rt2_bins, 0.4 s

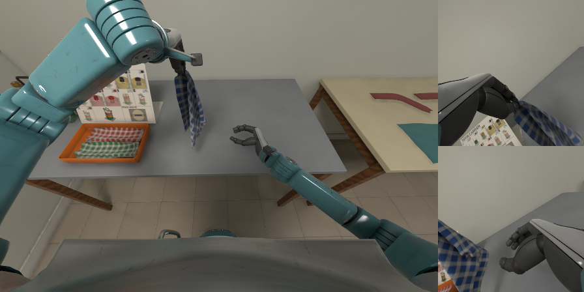R 497 -62 161, 35 90 -25, 93 -36 0, 30, tips 15 26 124, 21 70 125, 4 72 125. L 539 110 397, 37 1 -93, -93 -2 -37, 0, tips 17 -47 122, 22 -58 127, 5 -49 123. Base. Head 0 55. Camera 127 0 611, 57 0 -82, 0 -100 0

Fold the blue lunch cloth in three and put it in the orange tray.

0 129 129 140 130 126 92 164 128 124 129 128 130 128 128 128 129 131 111 128 128 128 136 255 128 128 128 128 128 128 128 128 128 128 128 128 128 128
